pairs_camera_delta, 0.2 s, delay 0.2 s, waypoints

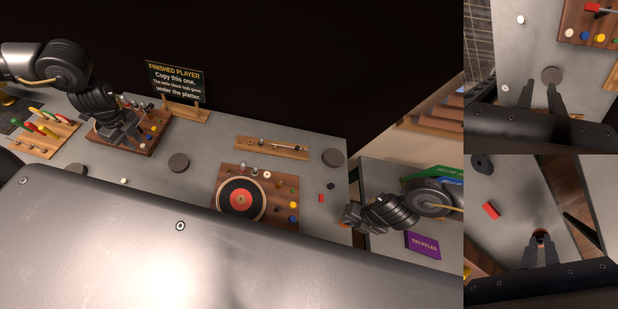R 438 257 636, -1 49 87, 85 47 -26, 14. L -342 -40 596, 0 49 87, 36 -81 46, 26. Base. Camera 753, 0 -49 -87

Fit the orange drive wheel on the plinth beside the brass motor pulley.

R: position x=-103 y=-58 z=-12 rotation rx=-0.4 ry=-5.5 rz=-9.8 grip=-14 | L: position x=-1 y=-1 z=+1 rotation rx=+0.0 ry=+0.0 rz=+0.0 | base forward=+0 left=+0 turn_left=+0.1
